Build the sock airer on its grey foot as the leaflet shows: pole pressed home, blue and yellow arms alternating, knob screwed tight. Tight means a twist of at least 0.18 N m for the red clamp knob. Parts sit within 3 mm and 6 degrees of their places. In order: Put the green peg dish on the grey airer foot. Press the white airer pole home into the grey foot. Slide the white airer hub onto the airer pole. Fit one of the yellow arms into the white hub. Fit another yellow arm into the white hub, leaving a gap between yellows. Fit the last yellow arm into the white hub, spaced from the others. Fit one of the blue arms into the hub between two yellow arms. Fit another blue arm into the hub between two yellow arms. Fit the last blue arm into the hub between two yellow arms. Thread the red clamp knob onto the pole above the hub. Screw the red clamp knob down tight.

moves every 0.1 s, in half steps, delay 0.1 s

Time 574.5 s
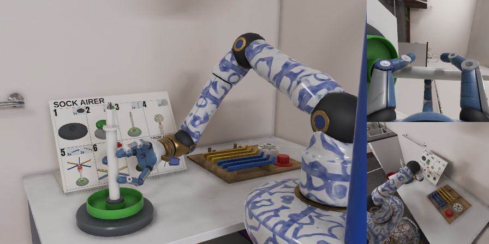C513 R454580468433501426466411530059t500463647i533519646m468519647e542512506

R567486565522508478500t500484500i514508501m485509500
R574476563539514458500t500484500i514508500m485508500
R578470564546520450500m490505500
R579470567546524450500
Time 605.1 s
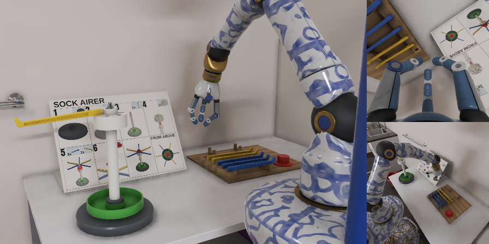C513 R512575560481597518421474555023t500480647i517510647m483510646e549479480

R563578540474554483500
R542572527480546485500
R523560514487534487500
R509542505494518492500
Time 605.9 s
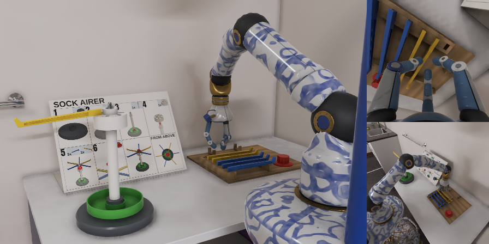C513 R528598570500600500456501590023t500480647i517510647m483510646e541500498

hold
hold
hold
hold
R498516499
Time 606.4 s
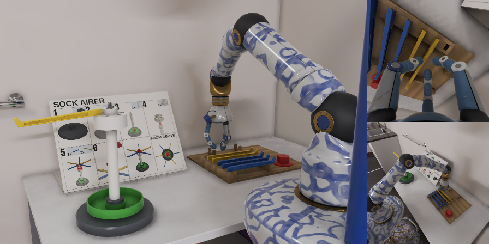C513 R528598570500600500455500590023t500480647i517510647m483510646e541500498

R498530499
R498532499
R501526498
R501520498
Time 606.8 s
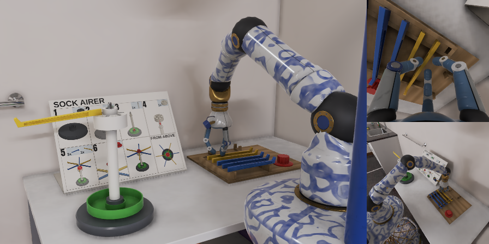C513 R527604570500600500455500590023t500480647i517510647m483510646e541502499

R500518500
hold
hold
hold
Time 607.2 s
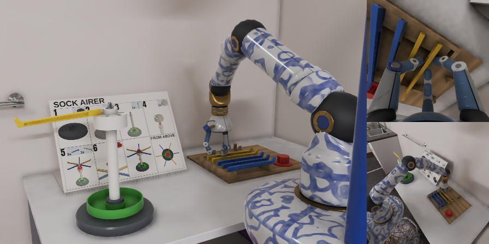C513 R527607570500600500455500590023t500480647i517510647m483510646e540504500

R500500500t500505500i496497500m504498500
hold
Rt500505500i496497500
Rt500505500i495497500m504498500
Rt500505500i495498500m504498500
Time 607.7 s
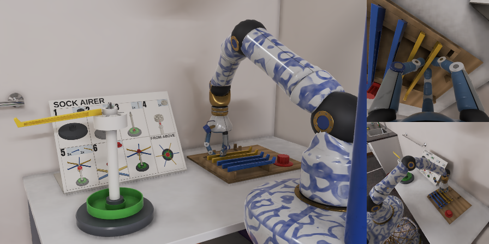C513 R527607570500600500455500590015t500484647i513508647m486508646e540504500

Rt500500499i495497500
Rt500499499i500500499m504497500
Rm504496500
Rm504496500
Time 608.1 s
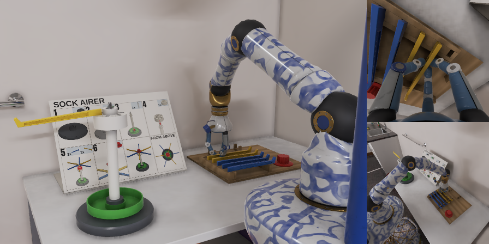C513 R527607570500600500455500590011t500485647i510506647m489507647e540504500

Rm505496500
Rt500505498i495496497m506496496
Rt500515493i483490490m516490488
Rt500523487i474485481m525485478
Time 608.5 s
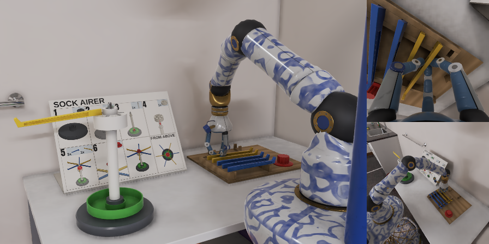C513 R527607570500600500455500590009t500484647i511507646m493505648e540504500

Rt500525485i475485480m524483478
hold
Rt500523486m525484477
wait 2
R500488500
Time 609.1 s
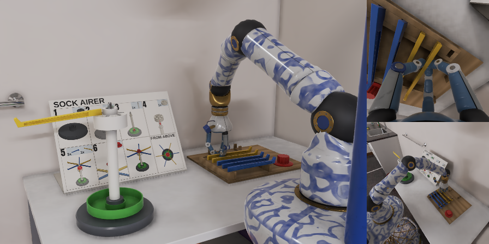C513 R527607570500600500455500590002t500486646i506504644m496504645e540504500

R500478500
R500472500
R498472499
R497468497501504503500
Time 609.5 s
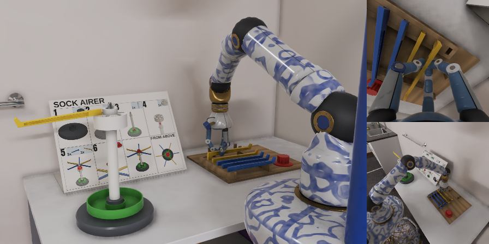C513 R527603570500600500455500589002t500486646i506504644m496505645e541502499

R494462492504508506500
R485450476508514513500
R470438456511518518500
R454430436513524523500
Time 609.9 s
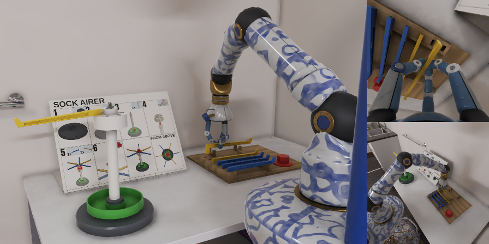C513 R525595567495600504461495592002t500486646i506504644m496504645e542494494

R444428422513528525500
R441430413510528527500
R439434410507528523500
R436436407502528520500
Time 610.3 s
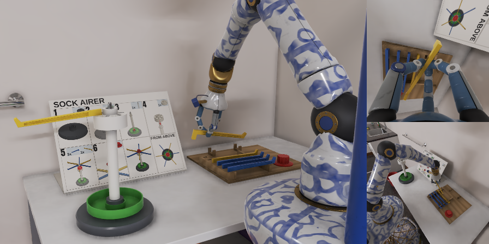C513 R512578549477596517485479597002t500486646i506504644m496504645e549473470

R436440407497526516500
R437442405494526513500
R438442403491524509500
R439442404489524507500
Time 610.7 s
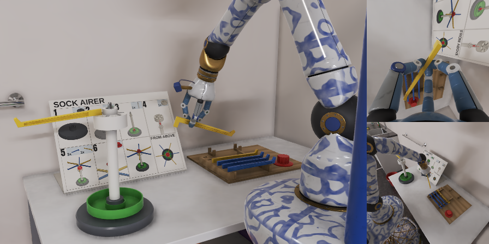C513 R500566531471593521505479598002t500486646i506504644m496504645e553467457

R439444404490524505500
R441446400489524503500
R443446399487524502500
R443446399484522497500
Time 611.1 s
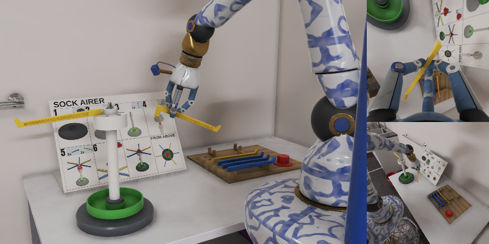C513 R488554509471594520523487596002t500486646i506504644m496504645e560463445

R443446399480522491500
R446446397477522486500
R448448396477522482500
R452454397475522479500
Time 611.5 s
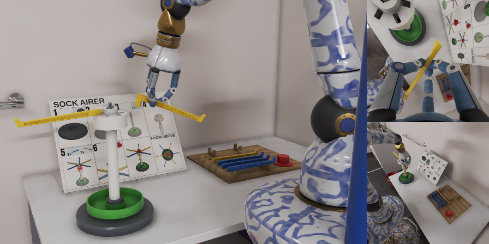C513 R477543487479597512538497592002t500486646i506504644m496504645e559463441

R456462403476520477500
R468476420481514481500e443518487
R477492442486510485500
R487508468491506491500
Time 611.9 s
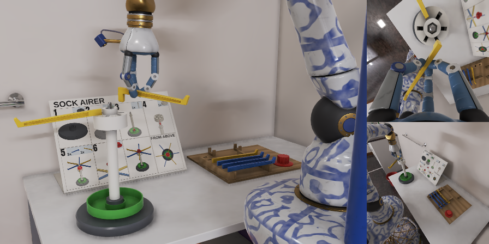C513 R469534466495600499551503586002t500486646i506504644m496504645e548466439

R497516491
R500514500
R500508500
hold
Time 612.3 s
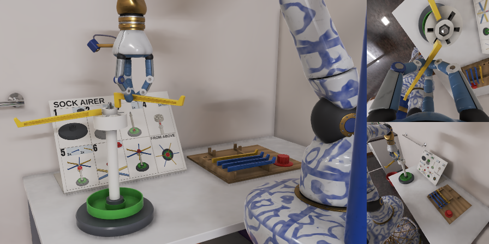C513 R467536462499600495554504584002t500486646i506504644m496504645e545467438

hold
hold
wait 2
R504508501497502501500
R506516502495502503500
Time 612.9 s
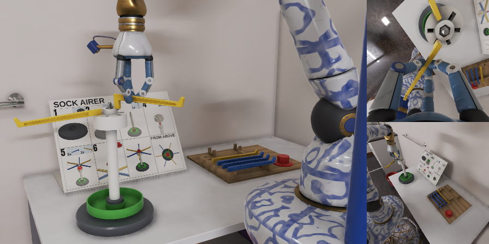C513 R467537462499600495554505584002t500486646i506504644m496504645e545467438

R503516503
R502512501
R500510500
R500510500
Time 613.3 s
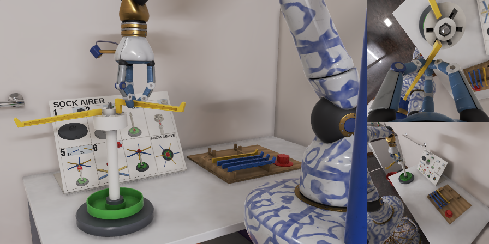C513 R468540462498600493554507584002t500486646i506504644m496504645e545467439

R500514500
R500516500
R500516500
R502518501
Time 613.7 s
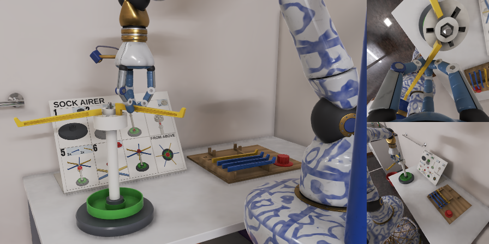C513 R468543462498600493554507584002t500486646i506504644m496504645e545467439

R502514501
R500508500
R500504500
R500502500
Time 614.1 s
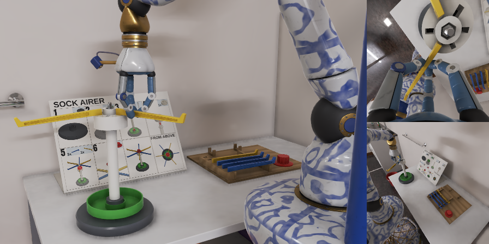C513 R468546462498600493554507584002t500486646i506504644m496504645e544467439

hold
hold
Rt500512494i487492491m514491490
Rt500499500i499500500m501500500
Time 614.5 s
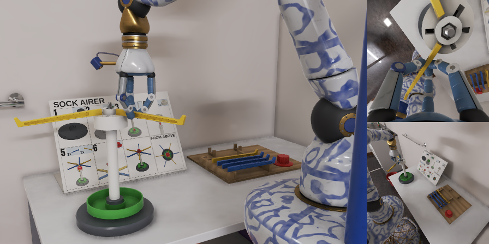C513 R468546462498600493554507584002t500486646i506504644m496504645e544467439

Ri501500500m499500500
Rt500499500i501501500m499501500
Rt500499499i502501499m499501499
Rt500498499m498501499
Rt500495500i506503501m491504500
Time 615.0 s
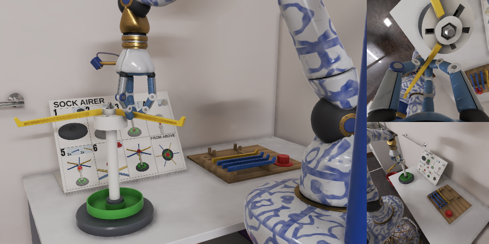C513 R468546462498600493554507584008t500483646i508506644m493506646e544467439

Rt500495500i507503502m491504501
Rt500497500i507503502m492503501
Rt500501500m495501501
Ri503501501
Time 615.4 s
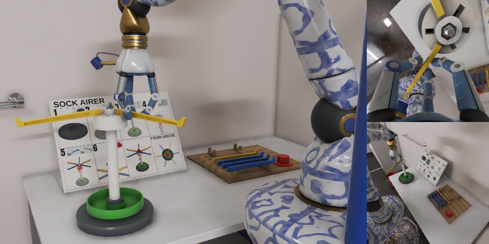C513 R468546462498600493554507584022t500478646i515509646m485510646e544467439

Ri502501501
hold
hold
R503472511503496503500
R507448530508492507500
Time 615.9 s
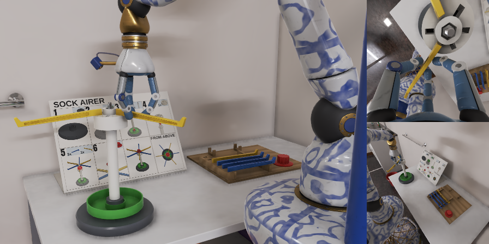C513 R468546462498600493554507584023t500480646i517510647m483510646e544467439

R520464568518484515500
R531498601525476519500
R541522617530472518500
R547532617530472516500
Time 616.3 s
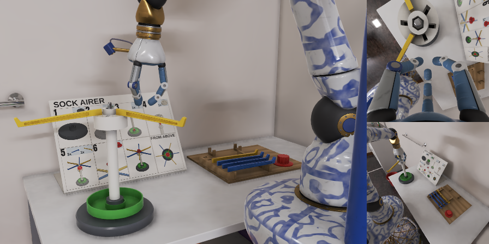C513 R473542483485598509539498592023t500480646i517510647m483509646e554464441

R552536615528472511500
R557540614525474506500
R560544611520474503500
R565548608515472499500
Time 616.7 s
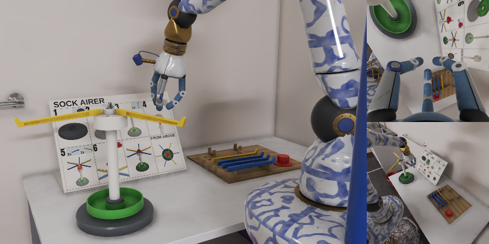C513 R483549504476595520523485596023t500480646i517510647m483509646e558463444

R568550607513472494500
R571552604511474493500
R573554598509474492500
R574554594508474490500
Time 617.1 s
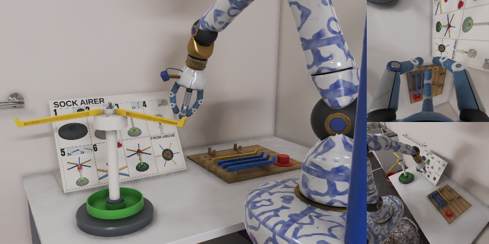C513 R497560527475594523502477597023t500480646i517510647m483509646e555465451

R576558593504474487500
R578560587499474483500
R581564584494474481500
R580568577489474477500
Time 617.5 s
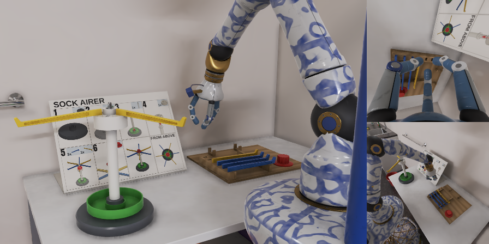C513 R513573547481596519480478595023t500480646i517510647m483509646e550471466

R575574567485474476500e474566590
R566576556482476477500
R546572539484480480500
R528562522489486484500
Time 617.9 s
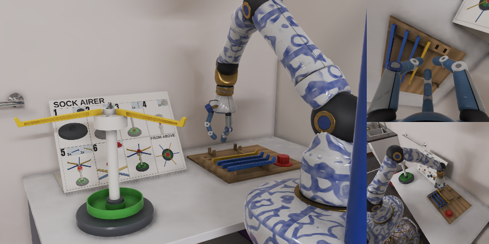C513 R529589561495600504460494592023t500480646i517510647m483509646e546485486

R512542508494494492500
R502526501499498497500
R500514500
hold
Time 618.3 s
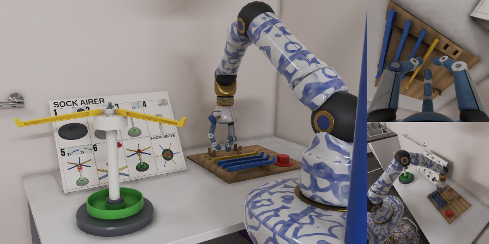C513 R531598562500600500455501590023t500480646i517510647m483509646e543494494

R500502500
hold
hold
hold
hold
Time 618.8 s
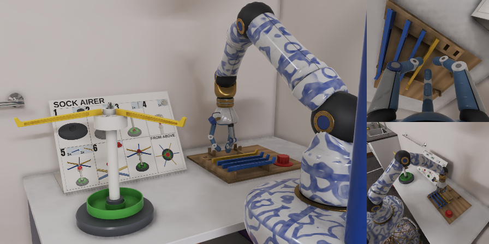C513 R531598562500600500456500590023t500480646i517510647m483509646e543494494

R498516499
R498530499
R498532499
R501526498
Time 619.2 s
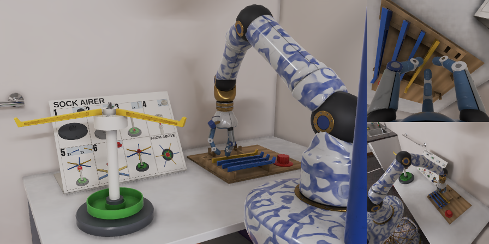C513 R531603562500600500456500590023t500480646i517510647m483509646e543495495

R501522498
R500518500
R500510500
hold
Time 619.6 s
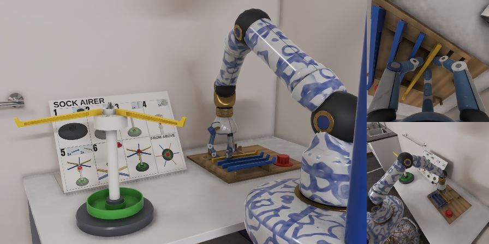C513 R531607562500600500456500590023t500480646i517510647m483509646e542497497

R500500500
Rt500502500i498499500m502499500
Rt500504500i496498500m504498500
hold
Rt500504500i495497500m504498500
